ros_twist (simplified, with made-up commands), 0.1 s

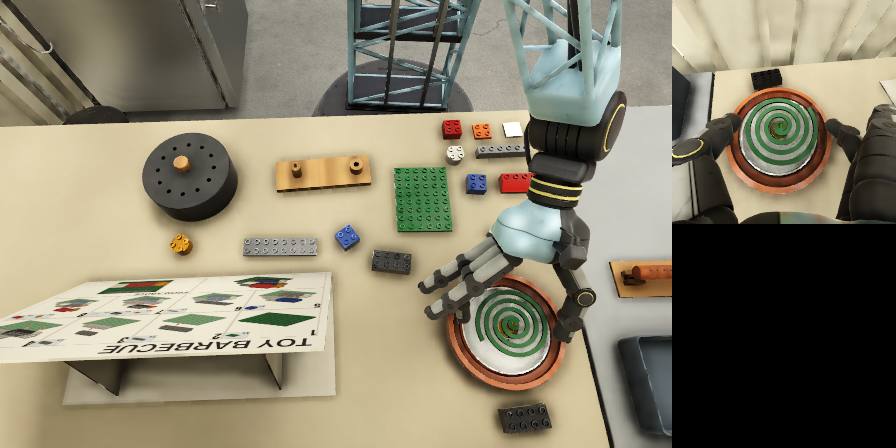R 752 136 70, 74 -9 -67, -10 -99 2, 116, tips 0 -71 176, 30 117 163, 0 69 178, -30 125 157. Camera 871 -89 666, -38 -7 -92, -9 100 -4

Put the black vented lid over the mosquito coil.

twist: {linear: {x: -0.018, y: -0.082, z: 0.089}, angular: {x: 0.00, y: -0.01, z: -0.08}}
gripper: {position: 0.099}
thumb: {thumb_x: 0.000, thumb_y: 0.036, thumb_z: 0.000}
index: {index_x: 0.000, index_y: 0.000, index_z: 0.000}
middle: {middle_x: 0.000, middle_y: -0.036, middle_z: 0.000}
ring: {ring_x: 0.000, ring_y: 0.000, ring_z: 0.000}
